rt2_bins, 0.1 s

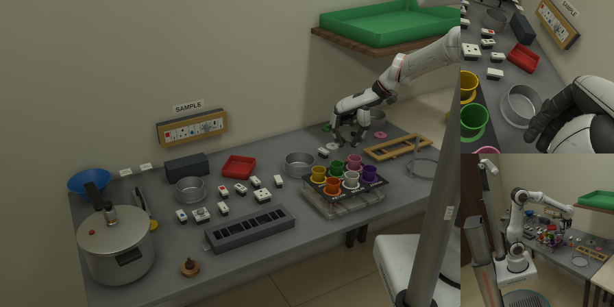R 533 197 135, -2 2 -100, 38 92 1, 18, tips 22 46 176, 34 85 178, 9 85 178, -14 57 93, -30 55 84. Base. Camera -692 509 842, 85 6 -52, 4 -100 -6

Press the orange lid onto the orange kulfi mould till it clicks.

0 139 118 118 128 128 128 222 128 130 127 128 127 128 128 128 128 128 128 127 128 128 128 128 128 128
